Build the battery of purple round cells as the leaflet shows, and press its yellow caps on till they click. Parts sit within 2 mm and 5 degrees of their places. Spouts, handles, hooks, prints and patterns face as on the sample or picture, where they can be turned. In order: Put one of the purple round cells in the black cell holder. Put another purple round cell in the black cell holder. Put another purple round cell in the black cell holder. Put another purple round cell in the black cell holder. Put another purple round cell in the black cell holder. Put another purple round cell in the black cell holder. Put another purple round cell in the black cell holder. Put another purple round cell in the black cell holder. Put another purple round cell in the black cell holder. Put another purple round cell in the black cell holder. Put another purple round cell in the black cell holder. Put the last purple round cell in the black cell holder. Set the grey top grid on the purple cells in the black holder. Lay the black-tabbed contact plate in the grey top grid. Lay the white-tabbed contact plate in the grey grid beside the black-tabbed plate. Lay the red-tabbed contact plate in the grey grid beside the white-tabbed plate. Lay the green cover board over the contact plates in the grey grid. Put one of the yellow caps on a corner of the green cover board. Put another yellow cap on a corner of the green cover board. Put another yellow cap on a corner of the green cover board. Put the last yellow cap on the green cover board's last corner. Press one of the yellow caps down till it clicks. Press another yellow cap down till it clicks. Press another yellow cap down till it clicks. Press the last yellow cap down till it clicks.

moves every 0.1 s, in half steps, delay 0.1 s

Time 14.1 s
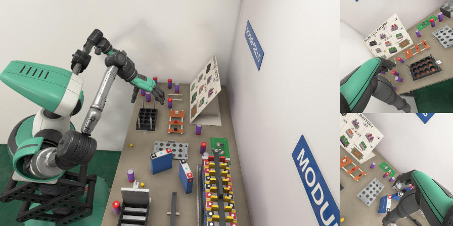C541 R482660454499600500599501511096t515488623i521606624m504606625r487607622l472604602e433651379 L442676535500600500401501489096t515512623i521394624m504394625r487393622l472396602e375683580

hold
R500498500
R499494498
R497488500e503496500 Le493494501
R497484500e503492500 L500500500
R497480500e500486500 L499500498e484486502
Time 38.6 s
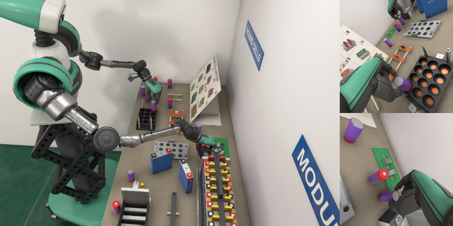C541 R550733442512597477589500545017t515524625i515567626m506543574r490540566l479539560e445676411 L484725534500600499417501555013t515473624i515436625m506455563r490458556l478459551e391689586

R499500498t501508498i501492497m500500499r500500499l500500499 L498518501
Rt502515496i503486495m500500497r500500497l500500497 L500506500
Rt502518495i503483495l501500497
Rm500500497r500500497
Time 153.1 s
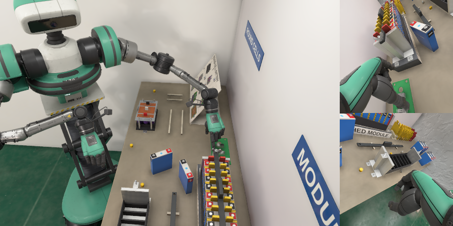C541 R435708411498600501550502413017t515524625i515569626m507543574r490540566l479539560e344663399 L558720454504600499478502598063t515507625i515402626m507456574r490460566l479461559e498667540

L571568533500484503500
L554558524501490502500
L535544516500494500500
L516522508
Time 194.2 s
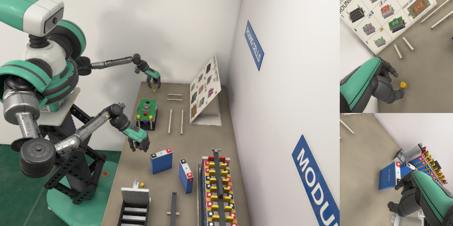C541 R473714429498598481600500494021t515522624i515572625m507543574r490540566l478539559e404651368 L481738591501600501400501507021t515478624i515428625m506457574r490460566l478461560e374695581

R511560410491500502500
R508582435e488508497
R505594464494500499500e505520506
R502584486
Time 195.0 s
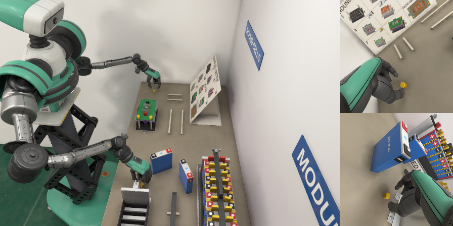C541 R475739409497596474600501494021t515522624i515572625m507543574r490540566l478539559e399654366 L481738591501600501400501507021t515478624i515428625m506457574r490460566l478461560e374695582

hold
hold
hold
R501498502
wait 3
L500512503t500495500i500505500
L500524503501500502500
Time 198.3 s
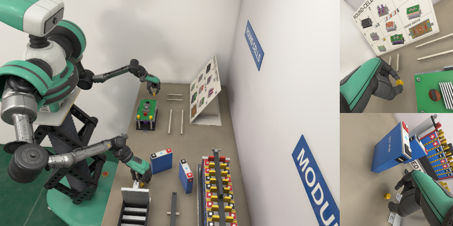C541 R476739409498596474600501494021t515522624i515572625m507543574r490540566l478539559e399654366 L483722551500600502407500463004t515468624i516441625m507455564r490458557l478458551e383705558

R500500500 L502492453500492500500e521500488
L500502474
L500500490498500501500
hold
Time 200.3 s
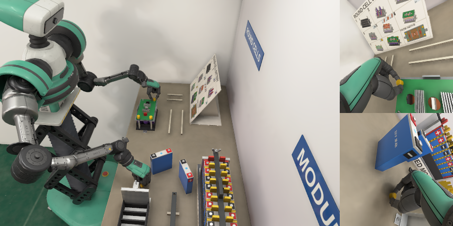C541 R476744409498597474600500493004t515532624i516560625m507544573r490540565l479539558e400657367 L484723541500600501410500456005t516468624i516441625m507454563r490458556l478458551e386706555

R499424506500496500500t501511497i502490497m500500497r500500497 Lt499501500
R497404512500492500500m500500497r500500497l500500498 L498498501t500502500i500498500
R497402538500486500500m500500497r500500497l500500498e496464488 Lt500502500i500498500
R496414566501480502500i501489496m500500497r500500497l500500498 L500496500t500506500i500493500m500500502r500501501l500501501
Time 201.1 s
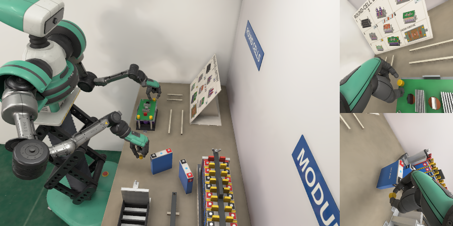C541 R474717430504597474599501516004t515533624i516559625m507544566r490541558l478541553e402650366 L484722541500600501410500456017t515475624i515431625m507455568r490460561l478460555e386706555

R491494619500466500500e560516542 L502446529m500500502r500500502
R491496619500464500500m500501498r500501499l500501499e560516547 L503436556m500500502r500500502l500499503
R491498619501464502500e557518550 L505436578r500500502l500500502
R491496619503462500500e555516554 L508436588m500500502r500500502
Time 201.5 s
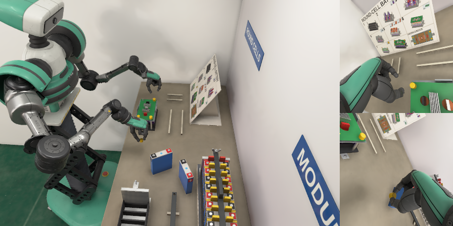C541 R472716454510597476592501539004t515533624i516560625m507544564r490541557l478542551e414654375 L484711548500600501410500456018t515476624i515430625m506455571r490460564l478461559e389704557

R493496617502462499500r499502499e554514559 L507440593r500500502
R491496616500462500500e552514563 L507442593
R491494616500462500500e551510569 L506446592m500501501
R490496617502462499500e548508574 L505452588
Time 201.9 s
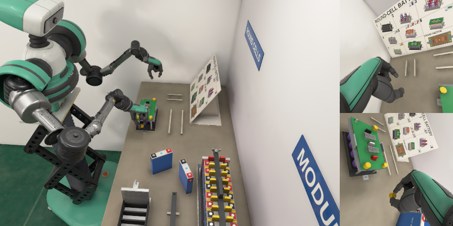C541 R471715478515597479578501562004t515533624i516560625m507545563r490543556l478542551e426657387 L486699567500600500410500456018t515476624i515430625m506455572r490460566l478461559e395701564

R490496617502464499500e543506575 L505466572m500501501
R493494617503464500500e539502579 L505482552m500501501
R491496616501466502500 L501494527m500500501
R491496616500466500500
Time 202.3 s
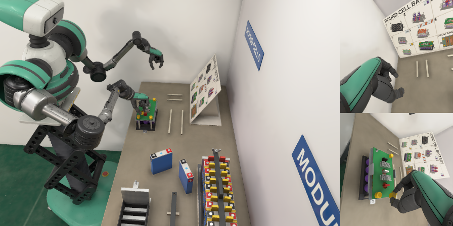C541 R469714502520597485560500580004t515533624i516560625m507545563r490543556l478542551e435658403 L486693580500600500410500456017t515476624i515430625m506457574r490460566l478461559e399698570

R491498616502468499500
R491500616502472499500e519498592
R492508613502474499500e513500594
R493516605502478499500e505504590
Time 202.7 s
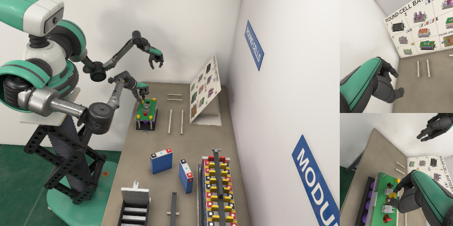C541 R467714526523597489541501591004t515533624i516560625m507545563r490543556l478542551e440658422 L486693581500600500410500456017t515476624i515430625m506456574r490460566l478461559e398698570

R496530576503484500500e494514568
R498534547e488526543
R501524517e489524519
R500510503
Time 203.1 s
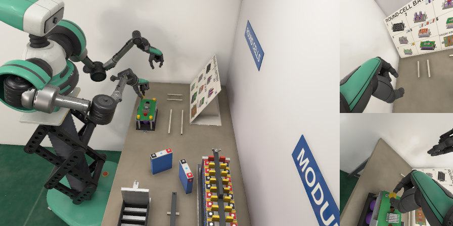C541 R466720541524597492532500595004t515533624i516560625m507545563r490543556l478542551e439660437 L486693581500600500410500456017t515476624i515430625m506456574r490460566l478461559e398698570

hold
R499500498500500500500
R500500500
Re497508500
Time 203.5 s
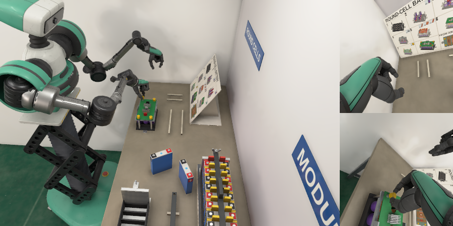C541 R466720541524597492532500595004t515533624i516560625m507545563r490543556l478542551e439662438 L486693581500600500410500456017t515476624i515430625m506456574r490460566l478461559e398698570

R501502502
R500508500501500502500e490520500
R500512500e489522499
R500514497e492518499
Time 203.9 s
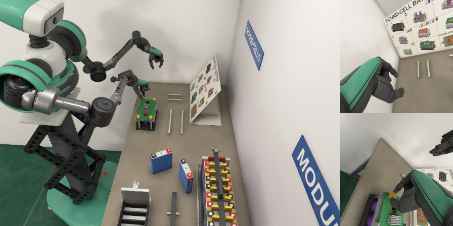C541 R466721541523597492532500595004t515533624i516560625m507545563r490543556l478542551e438664438 L486693581500600500410500456017t515476624i515430625m506456574r490460566l478461559e398698570

R499514498e496510501 L500500500
R500508500e498504501
Re498502501
hold
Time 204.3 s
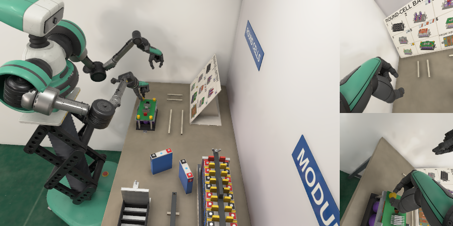C541 R466723541523597493532499595004t515533624i516560625m507545563r490543556l478542551e437667438 L486693581500600500410500456017t515476624i515430625m506456574r490460566l478461559e398698570

hold
Lt504498500i500497500m500500501
Lt528485497i500478499m499498517r500500505l501500501
Lt547465485i501451491m497473545r498491535l500500514
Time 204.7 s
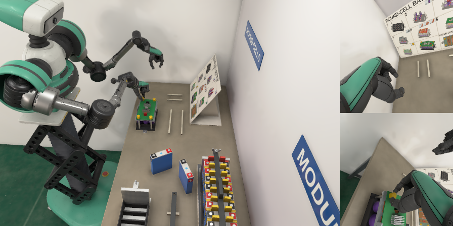C541 R466723541523597493532499595004t515533624i516560625m507545563r490543556l478542551e436667438 L486693581500600500410500456017t518475624i515428626m506456575r490460566l478461559e398698570

Lt546448469i506441479m496421544r494448554l492477541
Lt520440457i509454477m499401514r492404530l482436537
Lt494451462i509474481m501419482r494411500l481422512
Lt485472479i506488489r499450482l487444489
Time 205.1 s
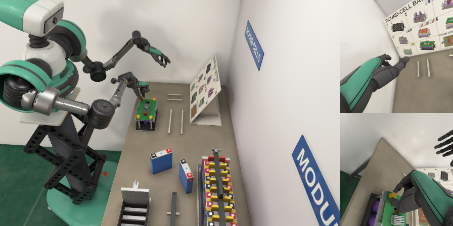C541 R466723541523597493532499595004t515533624i516560625m507545563r490543556l478542551e436667438 L486693581500600500410500456032t572425596i520369609m503386625r484411622l472439601e398698570

Lt490491495i502499499m501489490l496479488
Lt497506506i495522518m499518512r501506504
Lt495521512i491555529m499572519r502543516l502517509
Lt485535511i492580522m501600486r505586497l512559507
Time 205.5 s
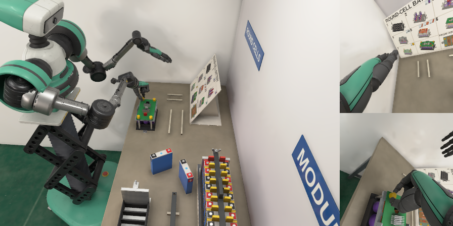C541 R466723541523597493532499595004t515533624i516560625m507545563r490543556l478542551e436667438 L486693581500600500410500456020t557401580i522371611m504361613r483367608l459384592e398698570

Lt473544502i498571507m503581456r506584460l517572482
Lt471539494i501541497m503536454r506551451l514554460
Li501516496m501507478l510520463
Li500502500m500501493
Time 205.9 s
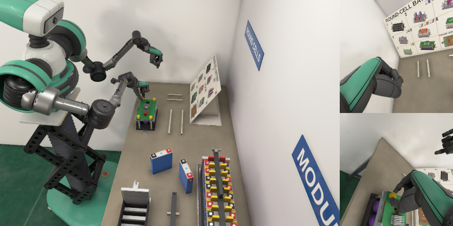C541 R466723541523597493532499595004t515533624i516560625m507545563r490543556l478542551e436667438 L486693581500600500410500456000t529449584i517450625m506456578r490460575l477460570e398698570

Li500504499r500500494l501500494
Rt500505499i501494499 L499500493500504500500t498501499l500500498
R500504500t500501500i500499500 L498500478499514498500t499501499i500501500r500499496
Rt500499500i500501500 L499504466498524497500
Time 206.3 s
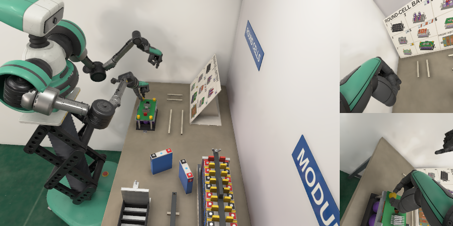C541 R466723541523597493532499595005t515532624i516560626m507545563r490543556l478542551e436667438 L486693580500600500409500458000t521455581i517453624m506456574r490460567l478461560e398698570

R502502499t500499500i500502500 L496510462496532495500i500499500
R502500499t501498500i500502500 L497516464494536495500
R500498500t500497500i499503500 L497518470492538493500
R500496500t500492500i499509500m500500502r500498504l501498502 L498518471492538493500
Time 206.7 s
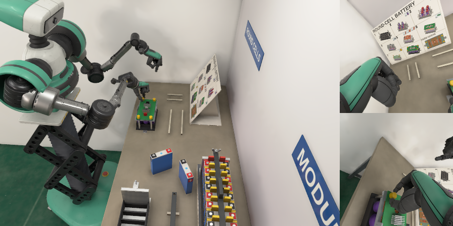C541 R467724541523597493532500595008t515530624i516562626m507545563r490543556l478542551e436667438 L486695572503600497402502479000t521456580i518454624m506456574r490459566l478461560e395699569

R500494500t500487500i500514500m500499507r500499503l500499503 L496516472492538493500i500498501
R500486500t500483500i500517500m500500505r500498507l501498505 L498516474494538495500
R499472498t500486500i500514500m499500506r500500504l500499504 L497516477495538494500
R501464479500498500500m499500505r500500504 L497516477495538494500
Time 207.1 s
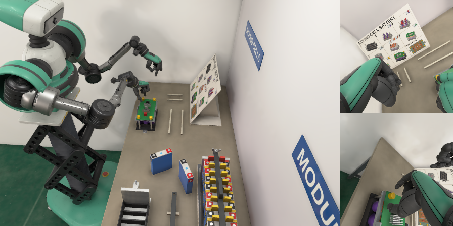C541 R466722541523597493532499595031t515515624i515578626m507544569r490541561l478540555e437666438 L486699567505599491400506506000t521456580i518453624m506456574r490459566l478461560e391700569

R506466442500494500500r500500502l500500502 L497516477492538493500
R508476410500490500500m500499503r500500502 L499514476492540493500
R510484393498488501500r500500502l501500502 L499514476495538494500
R509490389498486501500m500500501e492478392 L499514476495538494500
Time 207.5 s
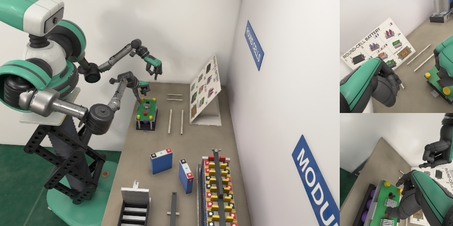C541 R468716528524597494528499596039t515509624i515584626m506543574r490541564l478540558e438664427 L485702562506599485406511533000t521456580i518452625m506456574r490459566l478461560e389700570

R509494389498484501500r500499501e485474393 L498516478492538493500
R509498389500482500500r500499501l500499501e474474396 L500516480492538493500
R509498389500480500500 L498514478495538494500
R508498387498480501500 L498516478495538494500
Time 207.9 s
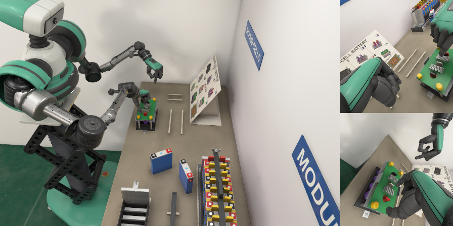C541 R470715509525597496518499598039t515509624i515584626m506544574r490541566l479539559e435660405 L485705558506598480417517553000t521456580i518452625m506456574r490459566l478461560e390700571

R508498387498482501500 L497518477494538495500e519498498
R509498389500482503500 L499518476494538495500
R509500389500484503500 L499518476494538495500
R511500390498484501500 L500518477495538494500
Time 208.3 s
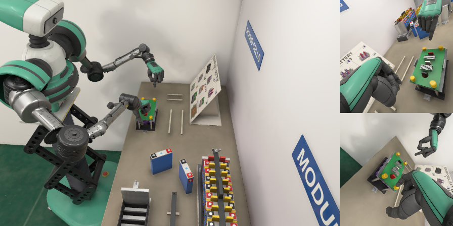C541 R472714483525597500504499600039t515509624i515584626m506544574r490540566l478539560e426654387 L485709552504596474438523575000t521456580i518452625m506456574r490459566l478461560e394699572

R509502394498486501500 L499520476495538494500
R508506410498490501500 L499520473494538492500
R506512432500494500500 L498524471494538495500
R504510459500496500500 L501526472494536495500
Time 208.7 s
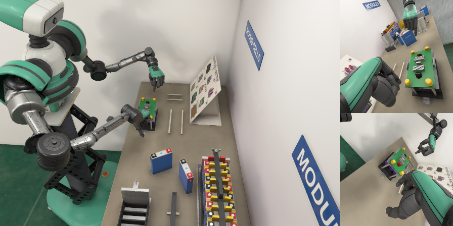C541 R474715464525597501495500600039t515509624i515584626m506544574r490540566l478539560e416652375 L485713546501595469462529588000t521456580i518452625m506456574r490459566l478461560e399697572

R504506482 L500528474495530496500
L500524480498520497500
hold
L499502496
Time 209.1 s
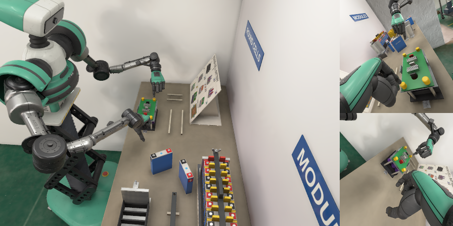C541 R474716460525597502494500600039t515509624i515584626m506544574r490540566l478539560e413652373 L485719541496594467479532593000t521456580i518452625m506456574r490459566l478461560e404696571

hold
hold
L500506500499500498500
L502512499498502497500
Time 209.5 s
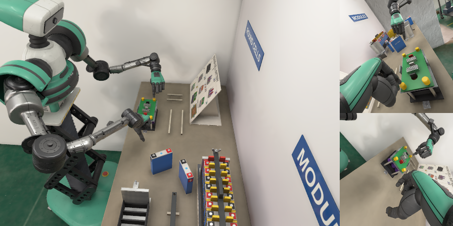C541 R474716460525597502494500600039t515509624i515584626m506544574r490540566l478539560e413652373 L484719541497594467479532593000t521456580i518452625m506456574r490459566l478461560e404696570

L500512500
L500510500
L498512501
L498518504
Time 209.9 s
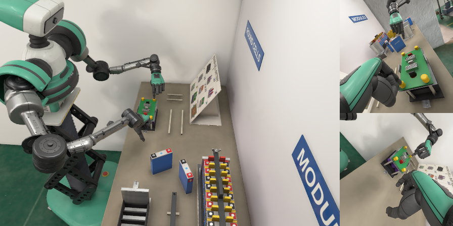C541 R474716460525597502494500600039t515509624i515584626m506544574r490540566l478539560e413652373 L485721541498594466481533592000t521456580i518452625m506456574r490459566l478461560e404696570

L498522507i499500500
R500500500 L497528510
L499534508
L499540508i500504499
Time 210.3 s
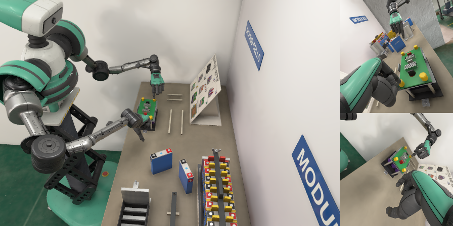C541 R474716460525597502494500600039t515509624i515584626m506544574r490540566l478539560e413652373 L484722542499594465481534592000t521456580i517448626m506456574r490459566l478461560e404696570

L501542507
L501544507
hold
L507504502500500500500i502511497
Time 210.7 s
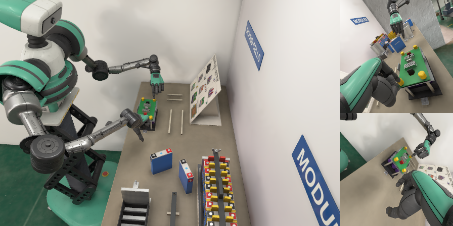C541 R473716460525597502494500600039t515509624i515584626m506544574r490540566l478539560e413652373 L484722543499593464482536592000t521456580i516444627m506456574r490459566l478461560e403696571

Li502513496
L507506499501500502500i502513496
Li501508497
Li501506498
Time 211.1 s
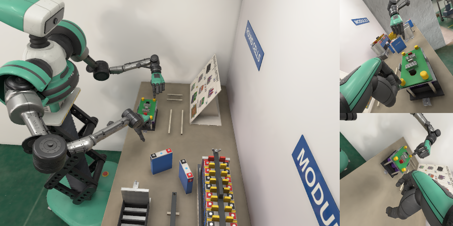C541 R474716460525597502494500600039t515509624i515584626m506544574r490540566l478539560e413652373 L485722543499593463482536591000t521456580i517453624m506456574r490459566l478461560e404696570

L500506503
L500504503
L501502502
L500502500
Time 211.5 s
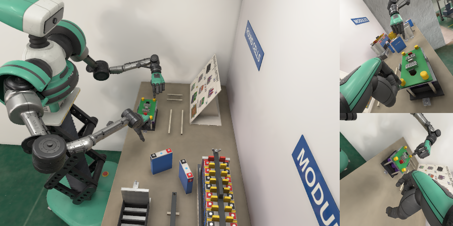C541 R474716460525597502494500600039t515509624i515584626m506544574r490540566l478539560e413652373 L485721543499593463482536592000t521456580i517454624m506456574r490459566l478461560e404696570

L490494500i501504498
L477480500
L453474498503498500500i500501499
L428478498504498502500i500499501
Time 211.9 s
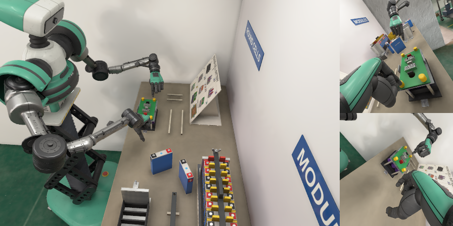C541 R474716460525597502494500600039t515509624i515584626m506544574r490540566l478539560e413652373 L482719543499593464481535592000t521457581i518457623m506456574r490459566l478461560e402696571

L422494497504500502500i499498501
L439506500504500502500
L466512499i499496501
L486508498
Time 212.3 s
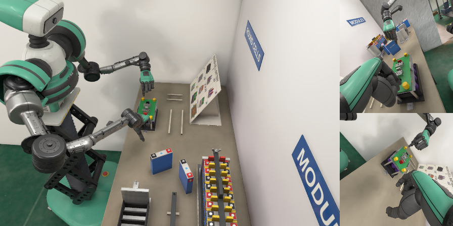C541 R474716460525597502494500600039t515509624i515584626m506544574r490540566l478539560e413652373 L468718542499595467480532593000t521456580i518455624m506456574r490459566l478461560e389699572

hold
Li500501500
hold
L500500500i500501500
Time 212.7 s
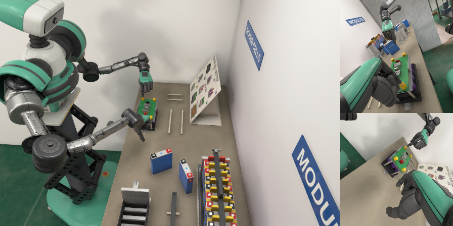C541 R474716460525597502494500600039t515509624i515584626m506544574r490540566l478539560e413652373 L468719542498594467480532593000t521456580i517452624m506456574r490459566l478461560e387700572

L501504502498502501500i500499500
L503508500
L503510500
L501512502i500498501
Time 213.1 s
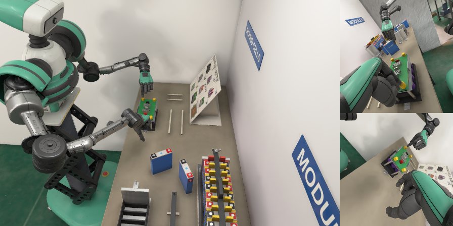C541 R474716460525597502494500600039t515509624i515584626m506544574r490540566l478539560e413652373 L468720542497594466481532593000t521456580i518454624m506456574r490459566l478461560e388700572

L498516504i500498501
L496520505
L496526508500500500500i499499500
L498532507
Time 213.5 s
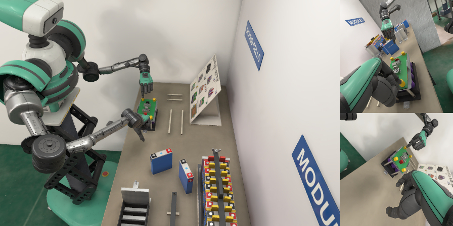C541 R474716460525597502494500600039t515509624i515584626m506544574r490540566l478539560e413652373 L468722543498594466481533592000t521456580i517452625m506456574r490459566l478461560e388700572

L498536507i499500500
R504502502 L501540507i500501500
L501544507
L501544504
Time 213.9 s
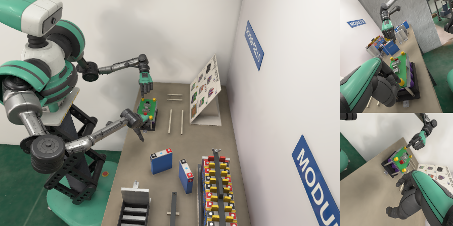C541 R473716460525597502494500600039t515509624i515584626m506544574r490540566l478539560e413652373 L467722544499593464482535592000t521456580i517448626m506456574r490459566l478461560e387699573

L506502501501500502500i501506498
L507502499501500502500
hold
L500506500i500503499
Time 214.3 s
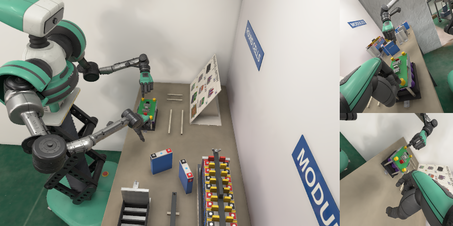C541 R474716460525597502494500600039t515509624i515584626m506544574r490540566l478539560e413652373 L468721544498593463482536592000t521456580i517452624m506456574r490459566l478461560e388700573

hold
L498504501
L500502500i500503499
hold
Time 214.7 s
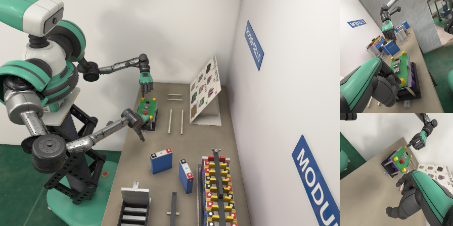C541 R474716460525597502494500600039t515509624i515584626m506544574r490540566l478539560e413652373 L468721544499593464482535592000t521456580i517452624m506456574r490459566l478461560e388699573

L500494490i500502499
L498484474
L495478445i500499500
L493480417
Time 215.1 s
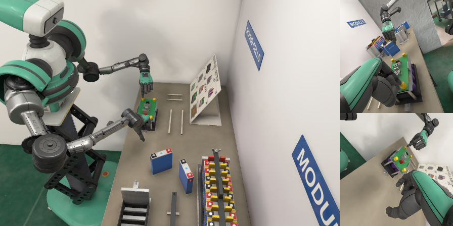C541 R474716460525597502494500600039t515509624i515584626m506544574r490540566l478539560e413652373 L468720542498593464481535592000t521456580i518455623m506456574r490459566l478461560e388700572

L491484398501500502500i500498501
L489490389
L491494391503498500500
L490498393e497514454
